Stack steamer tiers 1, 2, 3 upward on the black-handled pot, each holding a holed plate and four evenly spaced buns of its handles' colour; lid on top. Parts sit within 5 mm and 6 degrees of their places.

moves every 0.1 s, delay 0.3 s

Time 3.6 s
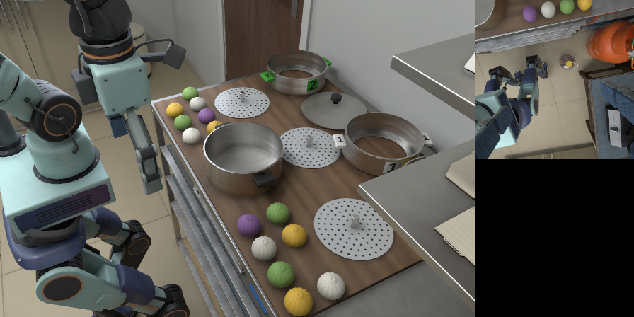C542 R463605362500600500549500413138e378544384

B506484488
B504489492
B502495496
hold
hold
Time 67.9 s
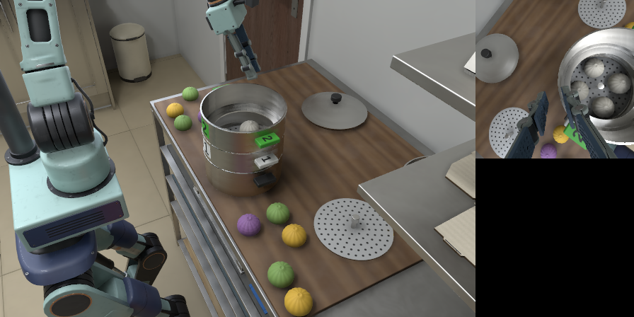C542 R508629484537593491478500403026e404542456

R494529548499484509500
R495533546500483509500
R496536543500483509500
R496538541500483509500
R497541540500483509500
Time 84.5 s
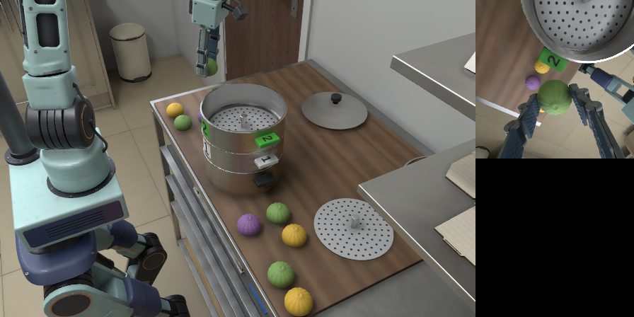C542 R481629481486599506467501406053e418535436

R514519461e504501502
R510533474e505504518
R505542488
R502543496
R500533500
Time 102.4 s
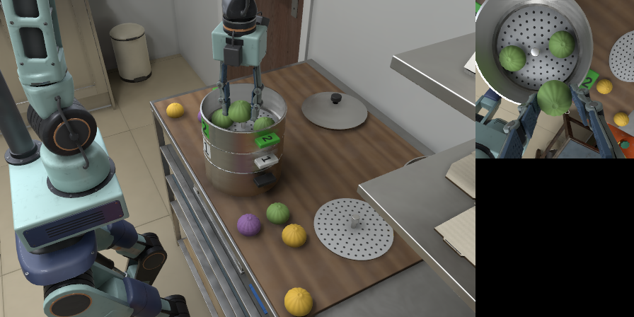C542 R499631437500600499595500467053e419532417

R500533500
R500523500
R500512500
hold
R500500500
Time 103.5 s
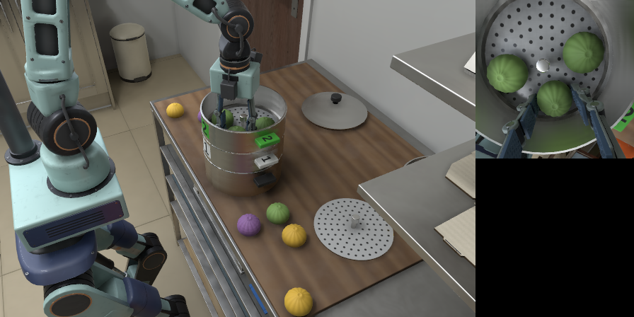C542 R498652440499600500594501467066e427534423

R500490500
R500477500501500499500
R502464499502500499500
R505454497503500499500
R513455489503500499500
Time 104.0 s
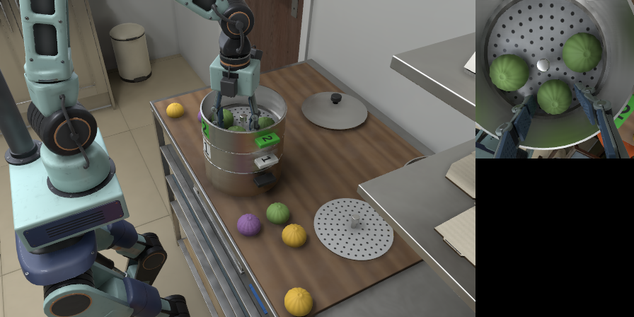C542 R498645440500600501594500467069e424533421

R522462480503500499500
R529476470503500500500
R532491464503500500500
R532503460503500499500
R530511459503500498500e529507511
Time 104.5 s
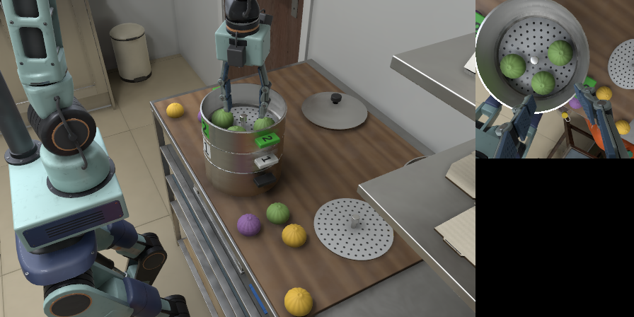C542 R507626432502600507595500467068e422533417

R526521463503500498500e531508510
R521530470502500499500
R514541480501500499500
R506548493501500498500
R501550500
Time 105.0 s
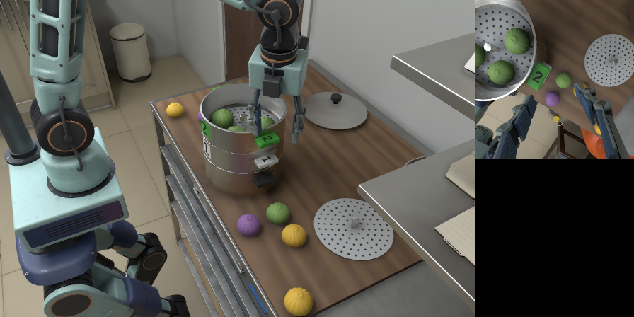C542 R522634412503599513595501467069e438537422

R499551501
R500551501
R500550500
R499543500e524514505
R499534500
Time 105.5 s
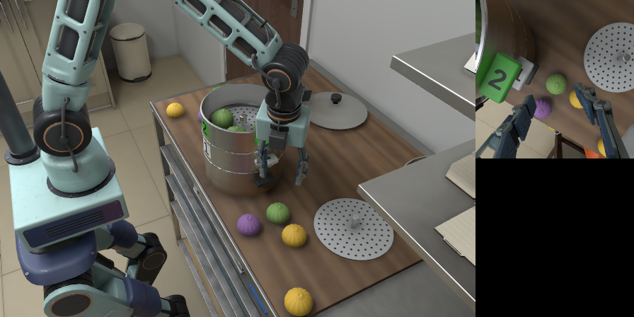C542 R523661411504599514595500467069e452542424

R499520500
R500508500
R500501501500500500500
hold
hold
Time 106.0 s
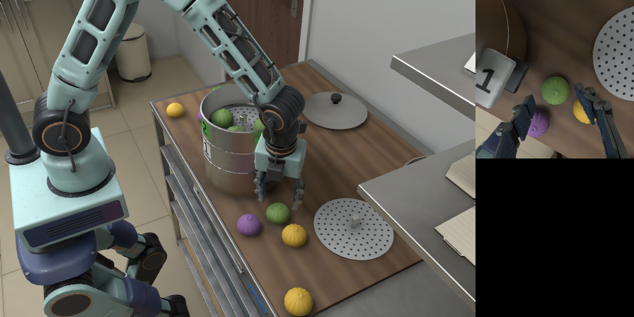C542 R523677410505599513594500467069e460547426

R500503500
R500509500
R500518500
R500524499
R500522499
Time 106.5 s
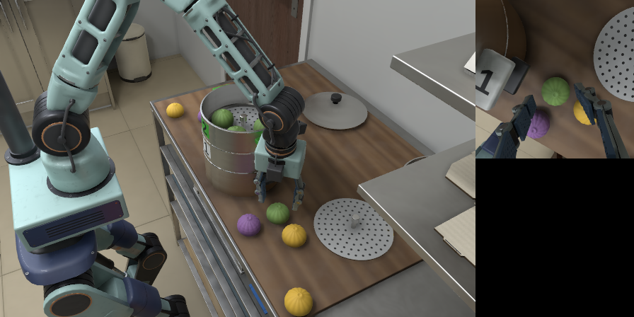C542 R523678411504599513595500467068e461548426

R500517500
R500510500
hold
R500500500
R500499500500500500485
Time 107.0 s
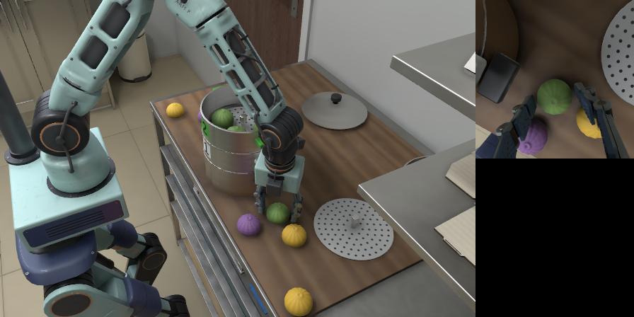C542 R523688410504599513594501467069e467553425

hold
hold
hold
hold
R500490500
R500476500500500500497
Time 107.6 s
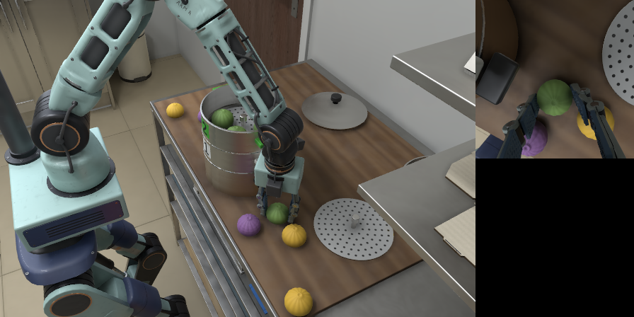C542 R523688410504599513594500467055e467553425

R500462500500500500496
R500453501500500500509e472483504
R500456500
R500465500
R500479500
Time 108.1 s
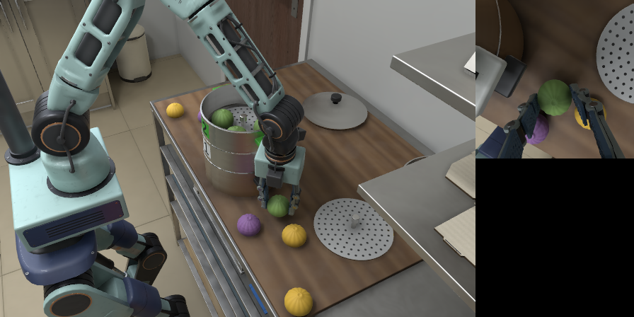C542 R523676410505599513594500467052e458546425

hold
R500499500
hold
hold
hold
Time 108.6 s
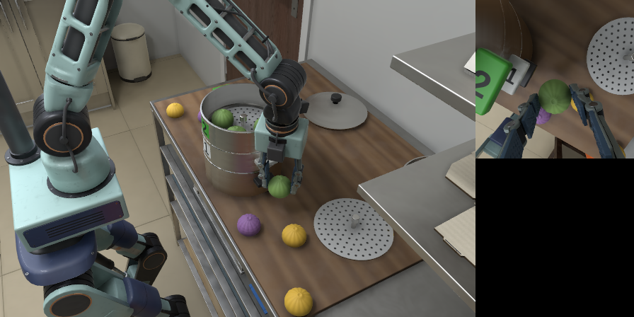C542 R523663411505599513594500467053e452543425

R500487500
R500471500
R500458500
R500452501
R499448504
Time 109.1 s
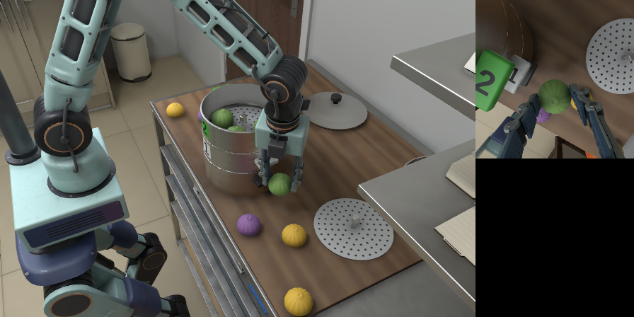C542 R523657410505599514594500467053e449541424

R497452509
R494461523
R491471536
R488482546
R487492549
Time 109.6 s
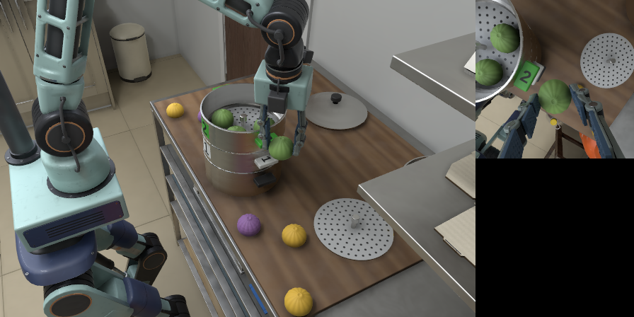C542 R522632415505599514594500467053e436536421

R486500550
R486506549
R486511548
R487516549
R487522545
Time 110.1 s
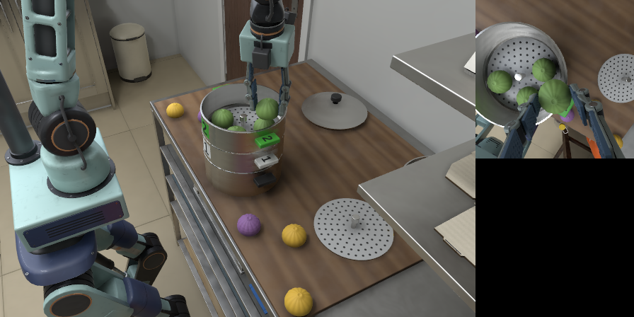C542 R515628441504599513595500467053e428534422

R488527540
R491532530
R494534520e508504517
R497529509
R499519503
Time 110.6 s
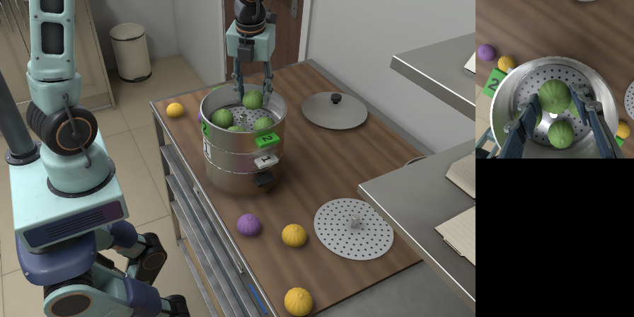C542 R508641464504599513595500467053e430535428

R500509499
hold
hold
hold
R500500500500500500515
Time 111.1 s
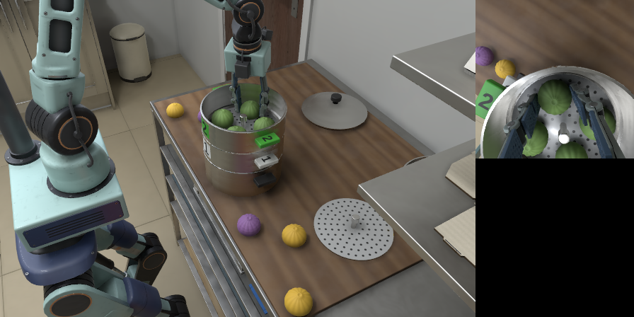C542 R507650466504599514595500467053e432537432

hold
hold
hold
hold
hold
R500493500500501500500
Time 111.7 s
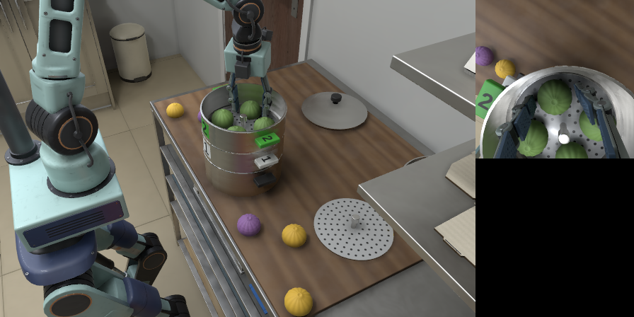C542 R507650466504599514595500467068e432537432

R500479500501502499500
R503465497503504498500
R510456493505506497500
R522459489506507497500
R534471486506507497500
R544484484506508497500
